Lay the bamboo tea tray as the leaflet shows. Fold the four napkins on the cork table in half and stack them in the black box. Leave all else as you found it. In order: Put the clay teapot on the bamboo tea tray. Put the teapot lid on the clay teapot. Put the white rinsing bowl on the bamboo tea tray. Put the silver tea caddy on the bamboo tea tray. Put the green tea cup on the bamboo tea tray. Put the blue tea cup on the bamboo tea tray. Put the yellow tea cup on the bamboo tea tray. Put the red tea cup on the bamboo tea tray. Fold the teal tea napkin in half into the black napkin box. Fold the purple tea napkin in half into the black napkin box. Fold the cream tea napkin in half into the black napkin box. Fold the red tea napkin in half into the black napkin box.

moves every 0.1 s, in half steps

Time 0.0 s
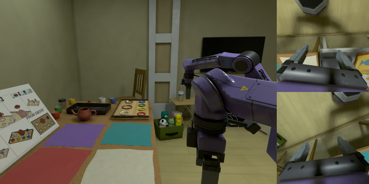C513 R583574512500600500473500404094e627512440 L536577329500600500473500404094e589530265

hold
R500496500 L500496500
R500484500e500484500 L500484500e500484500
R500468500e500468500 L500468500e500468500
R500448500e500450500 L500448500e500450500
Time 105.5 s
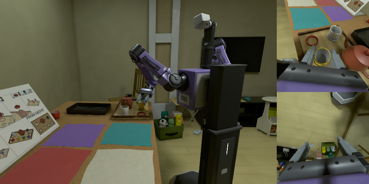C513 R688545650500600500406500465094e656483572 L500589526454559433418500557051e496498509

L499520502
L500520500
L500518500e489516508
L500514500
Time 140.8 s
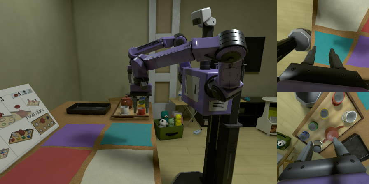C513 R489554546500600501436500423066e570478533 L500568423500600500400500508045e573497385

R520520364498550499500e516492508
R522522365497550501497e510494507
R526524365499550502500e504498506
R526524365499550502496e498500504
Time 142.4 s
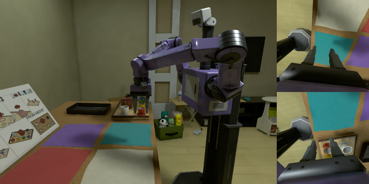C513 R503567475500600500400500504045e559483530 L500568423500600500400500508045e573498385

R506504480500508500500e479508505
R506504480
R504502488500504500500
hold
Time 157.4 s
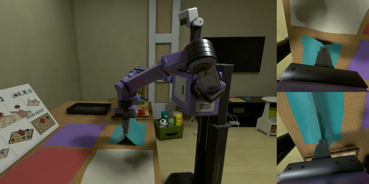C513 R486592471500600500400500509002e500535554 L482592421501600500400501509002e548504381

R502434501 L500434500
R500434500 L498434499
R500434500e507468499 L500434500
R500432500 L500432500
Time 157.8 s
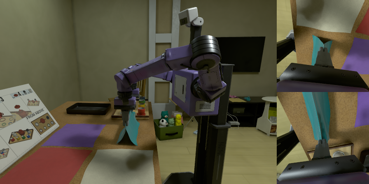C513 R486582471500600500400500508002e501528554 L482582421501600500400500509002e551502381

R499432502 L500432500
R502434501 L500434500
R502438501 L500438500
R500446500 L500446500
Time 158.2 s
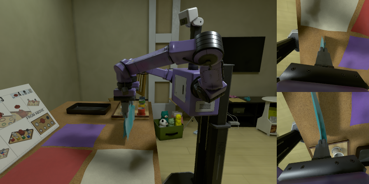C513 R486572471500600500400500509002e502523553 L482572421500600500400500509002e554498383

R500458500 L500458500
R499468502 L500468500
hold
R499490502 L500490500
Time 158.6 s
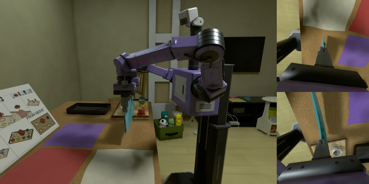C513 R486566471500600500400500508002e503520553 L482566421501600500400501509002e555496384

hold
hold
hold
hold
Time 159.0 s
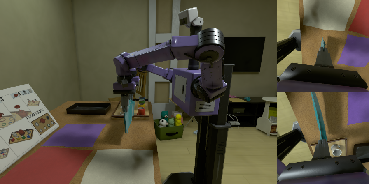C513 R486565471500600500400500509002e503519553 L482565421501600500400501509002e556496384

hold
hold
hold
hold
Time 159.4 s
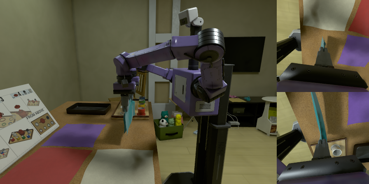C513 R486565471500600500400500509002e503519553 L482565421501600500400501509002e556496384

hold
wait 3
R500500500 L498500499
R496500498500502500500 L492498498499502502500
R491498495498506499500 L482498495496504503500
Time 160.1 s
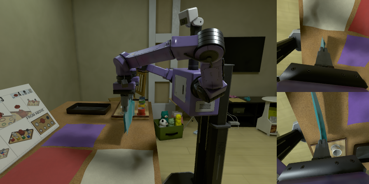C513 R486565471500600500400500509002e503519553 L481565421500600500400500509002e555496384

R484498492497510496500 L468496493495508504500
R477498488496514495500 L451496491492514507500e469508511
R467498485494520495500 L432494488491518509500
R459496479493524496500 L415494486487524512500
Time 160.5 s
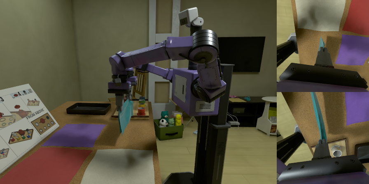C513 R483565469502600497401503516002e503520551 L474565419497600496401498516002e552497385

R452496475490530497500e498512479 L403492484486528513500
R447494473490532497500 L395492485484530514500
R445496472487534498500 L390490486484530519500
R446496470486534497500 L389490488483532520500
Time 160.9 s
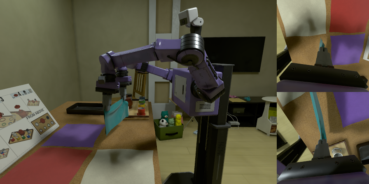C513 R475564465503600492406506532002e503521547 L458564417489599490405493531002e543499391

R446496470485534499500 L390490491485532521500
R446496470485534499500 L392490492485530524500
R446496470484534501500 L393490494485530524500
R446496470484534501500 L395490498486528527500e457530523
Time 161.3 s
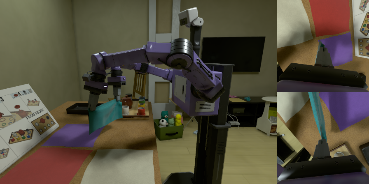C513 R466564460502599483413510548002e503522544 L442562416477596485413486547002e535502396

R446496470485534503500 L396490501488528528500
R445496472485534503500 L398492502490528529500
R446498470484534505500 L400492503489528530500
R446498470481534506500e497516483 L403492504491526531500
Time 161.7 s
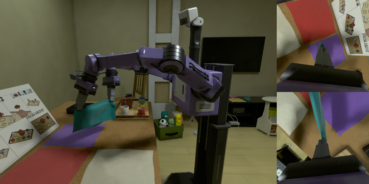C513 R458564455497597475422513562002e503523540 L427561416462591485423478560002e529507400

R448498471481532506500e500512487 L404490507492524534500
R448498471482532509500e500512487 L408490509494522533500
R445496472482532509500 L410490510497522537500
R448498471481534511500 L412490509500522536500
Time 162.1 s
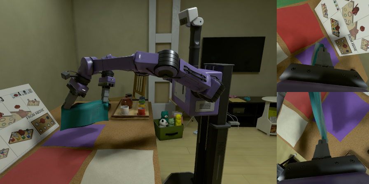C513 R450563451488594468433516572002e503525537 L413560418445583488435468569002e524512403

R448498474483532511500 L417492509500520536500
R452498475483530511500 L423492510501518534500
R457498478486526511500 L435494509501514530500
R464498482489522508500 L446494508502510526500
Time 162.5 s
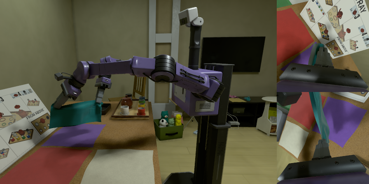C513 R442563447478590463444520581002e504526535 L402559420432573494448458574002e521516404

R473498486492518507500 L461496507503508520500
R482498491 L471496503502506514500
R489498495495508504500
L490498502
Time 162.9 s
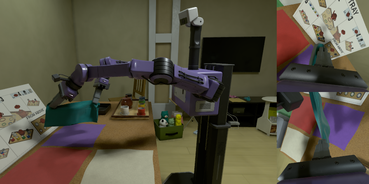C513 R439563446473588462449521584002e504526533 L397559420427568497454453576002e520519405

L495498502501500503500
R503498499500500500500
hold
hold
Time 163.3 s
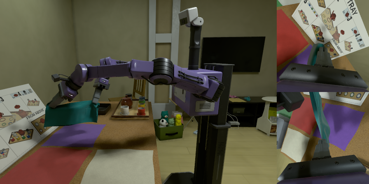C513 R439563446472588461449521584002e504526533 L397559421426567497454453575002e520519406

L501500498
hold
hold
hold
hold
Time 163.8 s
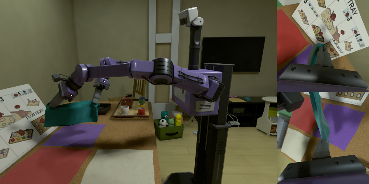C513 R439563446472588461449521584002e504526533 L397559421426567497454453575002e520519405

B500500499
B500500493
B500500481
R503498504 L499500502 B500500466
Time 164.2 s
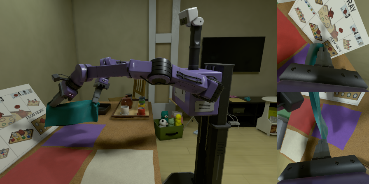C513 R438563450471588462452521585002e505526535 L395559426426567500457453577002e518519407

R501498507 L497500505 B500500452
B500500440
L499498506 B500500431
R503500504 L500498504 B500500424
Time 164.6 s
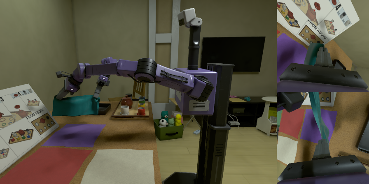C513 R432563478465588468467521592002e513526549 L386559462427567513470453583002e505519420

B500500421
B500500419
R504498502 L499500502 B500500421
B500500425
